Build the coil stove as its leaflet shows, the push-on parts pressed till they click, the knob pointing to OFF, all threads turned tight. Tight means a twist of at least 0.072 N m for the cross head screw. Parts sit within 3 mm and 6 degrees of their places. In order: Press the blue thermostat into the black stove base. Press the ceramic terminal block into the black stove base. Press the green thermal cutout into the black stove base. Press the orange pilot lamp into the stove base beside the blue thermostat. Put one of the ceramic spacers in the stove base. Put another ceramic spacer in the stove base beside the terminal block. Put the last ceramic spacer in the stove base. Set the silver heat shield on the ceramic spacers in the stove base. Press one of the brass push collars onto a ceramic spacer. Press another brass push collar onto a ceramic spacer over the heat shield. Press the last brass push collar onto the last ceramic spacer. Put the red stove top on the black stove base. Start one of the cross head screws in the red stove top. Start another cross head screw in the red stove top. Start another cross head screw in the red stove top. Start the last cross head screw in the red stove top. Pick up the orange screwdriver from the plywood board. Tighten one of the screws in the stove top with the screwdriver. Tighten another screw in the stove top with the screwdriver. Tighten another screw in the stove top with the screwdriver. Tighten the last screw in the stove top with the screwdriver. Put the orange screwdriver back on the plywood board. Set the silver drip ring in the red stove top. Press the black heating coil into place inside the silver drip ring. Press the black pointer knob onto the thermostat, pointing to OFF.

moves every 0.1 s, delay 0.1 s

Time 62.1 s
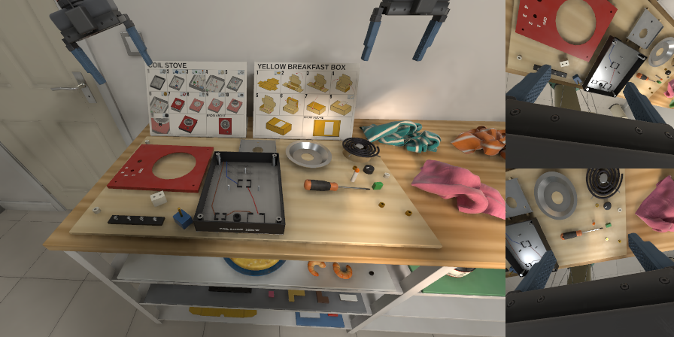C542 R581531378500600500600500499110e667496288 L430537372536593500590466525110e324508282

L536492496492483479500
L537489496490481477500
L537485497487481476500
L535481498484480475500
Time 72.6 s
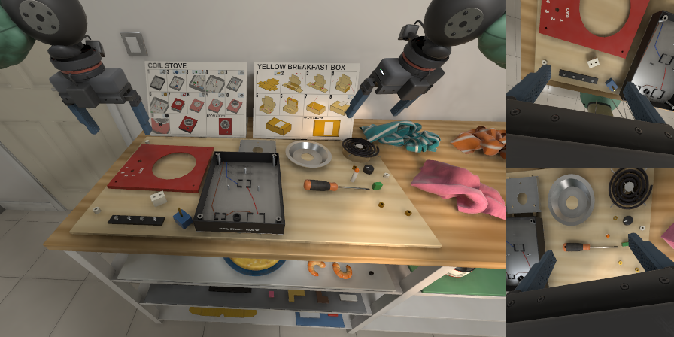C542 R573558358493594532599504511110e684540283 L427561347500599514600500499110e318541287

R506505473488507498500e498505505
R505503477490506498500
R505503480492505498500
R504501484494504498500
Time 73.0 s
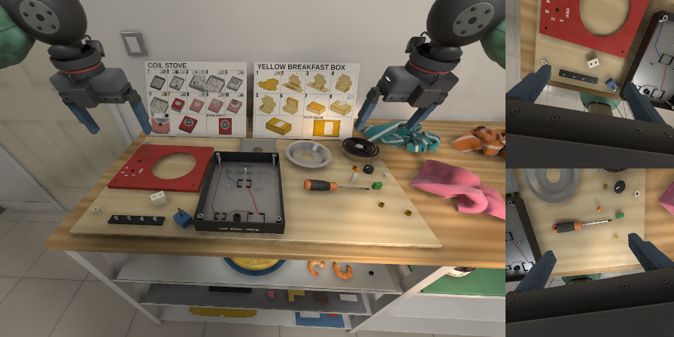C542 R576560348498598519600502501110e684541283 L427561347500599514600500499110e318541287

R503500488495502498500
R502500493497501499500
R501500497499501500500
hold
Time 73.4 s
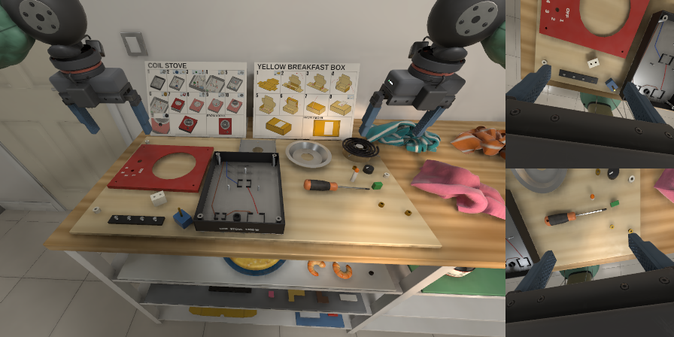C542 R577561345500599514600500499110e684541283 L427561347500599514600500499110e318541287

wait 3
R499498498
R499497498
hold
hold
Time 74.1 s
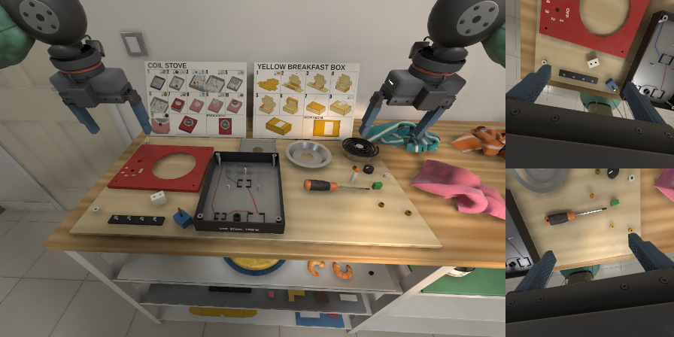C542 R576561345500599514600500499110e684540283 L427561347500599514600500499110e318541287

hold
B498501500
B488504498
B473508495
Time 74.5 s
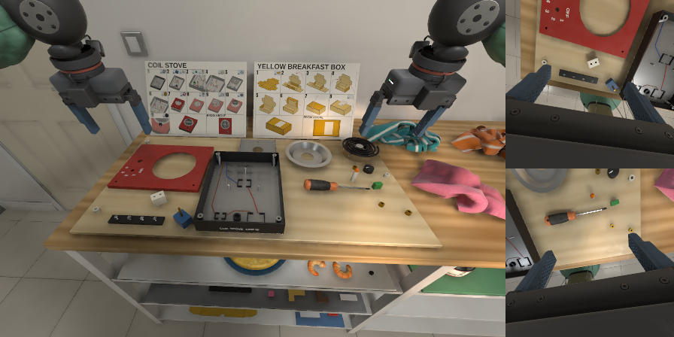C542 R576561345500599514600500499110e684540281 L427561347500599513600500499110e317541285

R499496494 B461512494
B457513494
B460512494
B474508495
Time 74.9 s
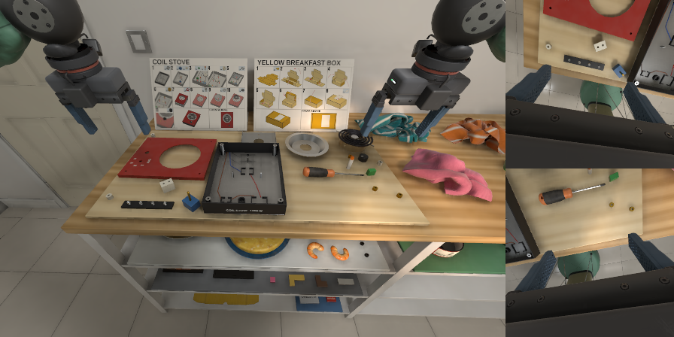C541 R577560345500599515600500499110e685541284 L427560347500599515600500499110e318541288

hold
hold
hold
hold
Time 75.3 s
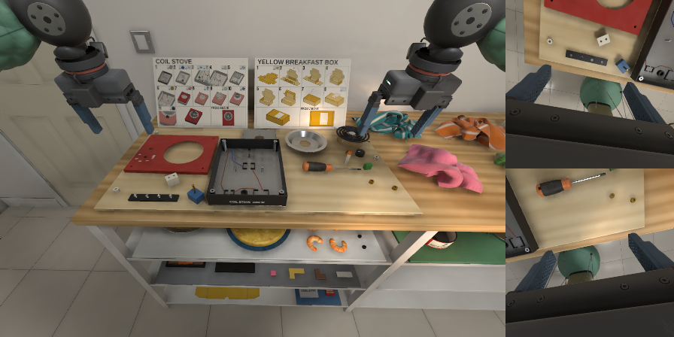C542 R576562346500599513600500499110e684541283 L427562348500599513600500499110e318541287

hold
hold
hold
hold
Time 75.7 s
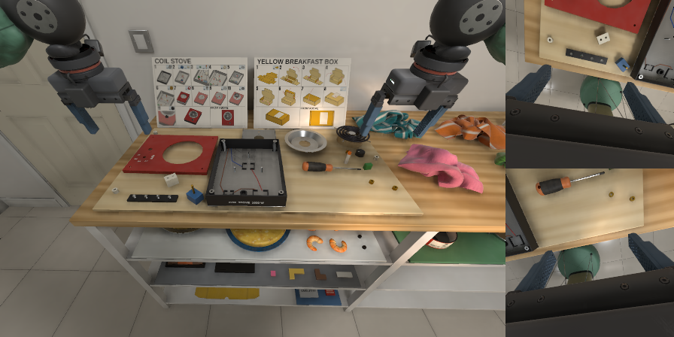C542 R576560345500599514600500499110e685541284 L427560347500599514600500499110e318541288

hold
hold
L505503497500503500493
L510509497499506500477
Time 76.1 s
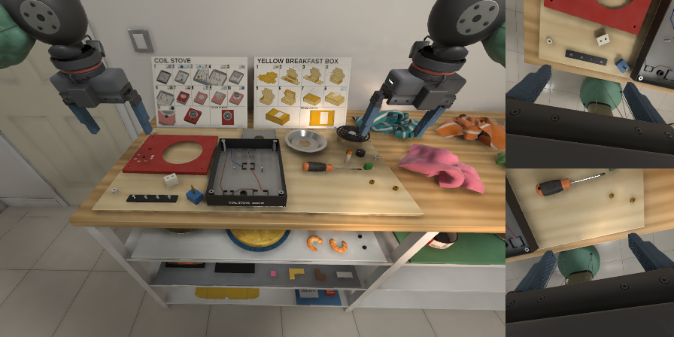C542 R576561345500599514600500499110e684540283 L427561347500599514600500497110e318541287

L519519498498510500500
L526526499497514500464
L533535498496519501500
L537539497495522501485
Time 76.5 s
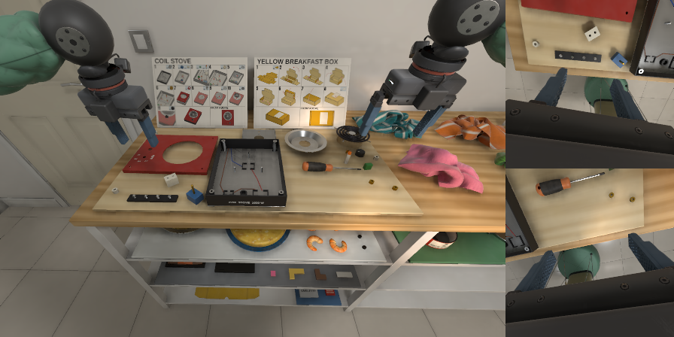C542 R576561345500599514600500499110e684541283 L437572347502600509598500478063e322544296

L540542496495523501500e524512540
L538540496496522502500
L534536496497521502500
L527530497497517502500
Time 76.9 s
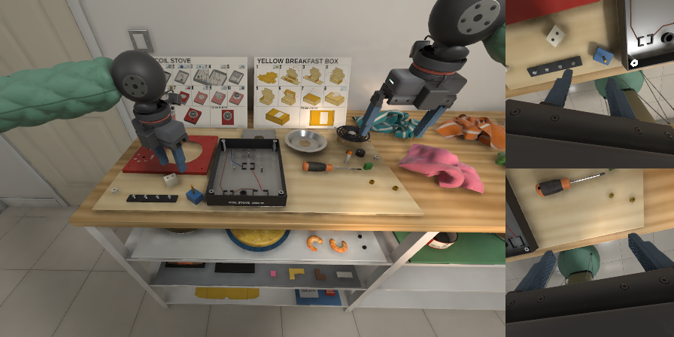C542 R576561345500599514600500499110e684540283 L453589346501600502585501448051e332549312

L517523498498511501500
L508516499
L502508499
hold
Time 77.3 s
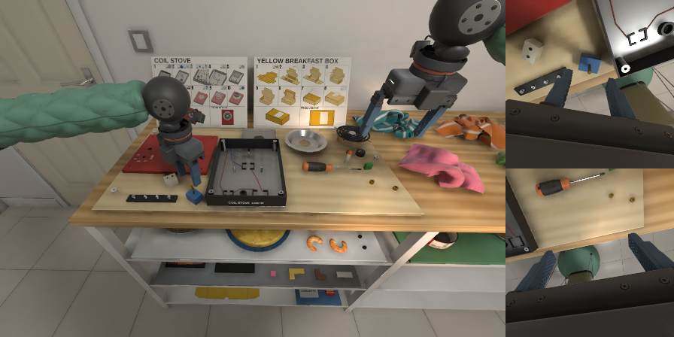C542 R576561345500599514600500499110e684540282 L458597345500600500580500440051e336553317

hold
hold
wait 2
L498499499
hold
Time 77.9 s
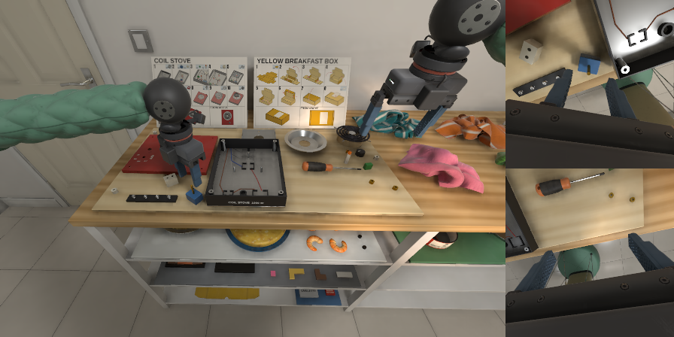C542 R576561345500599514600500499110e684540283 L458597346500600500580500440051e336553317

hold
hold
L499505499500499500500
L499513498
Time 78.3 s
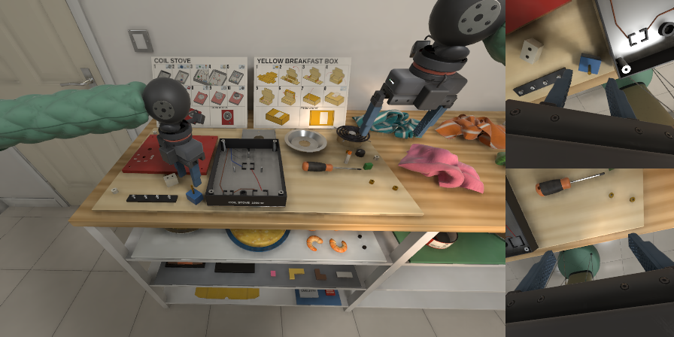C542 R576561345500599514600500499110e684540283 L458597346500600500580500440051e336553317

L499521498
L499525499
L499525499e500512500
L499524499e500510500
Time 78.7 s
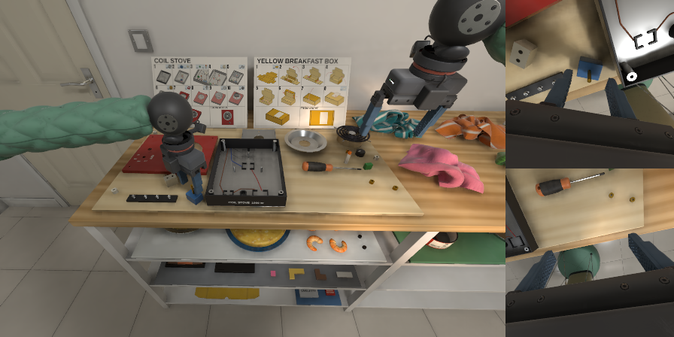C542 R576561345500599514600500499110e684540283 L458607345500600500580500441051e335558317

L499519499
L499514499
L499507499
hold
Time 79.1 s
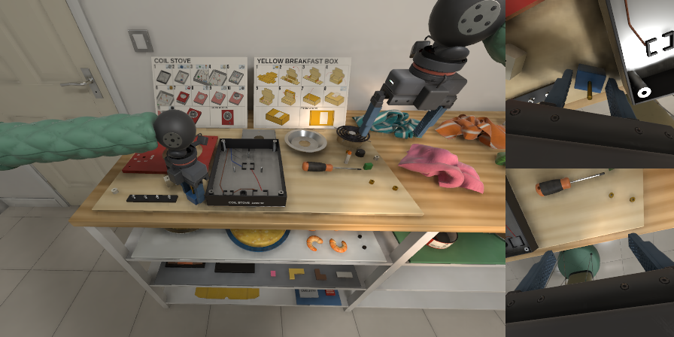C542 R576561345500599514600500499110e684540283 L457615345500600500580500441051e335561316

hold
L500498499500499499460
L500498499500499499460
L499499499500500500460
